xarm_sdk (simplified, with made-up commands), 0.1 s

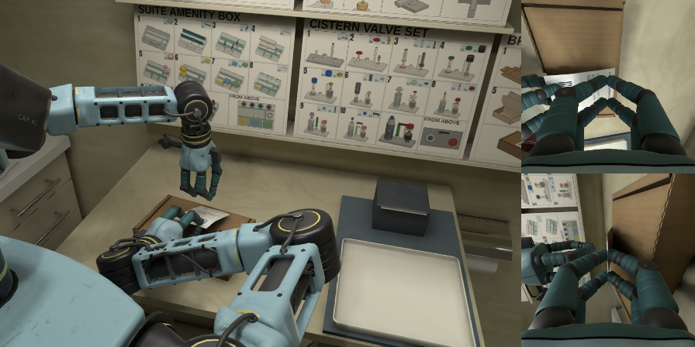R 490 18 104, 96 -5 -26, -26 1 -97, 0, tips 19 -5 129, 19 4 130, -19 5 130, -19 -5 130. L 573 31 126, 9 0 -100, 100 -3 9, 0, tips 18 5 130, 19 -8 130, -19 -8 130, -19 5 130. Base. Camera -126 -350 690, 79 28 -55, 35 -94 2
right.set_servo_cartesian([489.6, 18.3, 104.5, -105.2, 0.0, -92.7])
right.set_gripper_position(0)
right.move_thumb(18.5, -5.2, 129.3)
right.move_index(18.6, 4.4, 129.7)
right.move_middle(-18.6, 4.6, 129.9)
right.move_ring(-18.6, -5.0, 130.0)
left.set_servo_cartesian([573.3, 31.0, 125.6, 174.9, 0.1, 88.1])
left.set_gripper_position(0)
left.move_thumb(18.4, 4.7, 130.5)
left.move_index(18.6, -8.5, 130.4)
left.move_middle(-18.6, -7.6, 130.4)
left.move_ring(-18.6, 5.5, 130.2)
base.move(0.0, 0.0, 0.0)

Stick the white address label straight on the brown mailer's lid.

right.set_servo_cartesian([487.1, 19.2, 93.6, -113.5, -0.2, -92.2])
right.move_thumb(18.5, 19.1, 112.8)
right.move_index(18.6, -32.3, 98.8)
right.move_middle(-18.6, -33.3, 96.0)
right.move_ring(-18.6, 33.5, 95.3)
left.set_servo_cartesian([574.1, 19.0, 104.0, 174.3, 0.4, 88.1])
left.set_gripper_position(2)
left.move_thumb(18.4, 3.4, 129.9)
left.move_index(18.6, -4.6, 128.6)
left.move_middle(-18.6, -4.4, 128.9)
left.move_ring(-18.6, 2.4, 128.8)
base.move(-0.1, 0.0, 0.0)
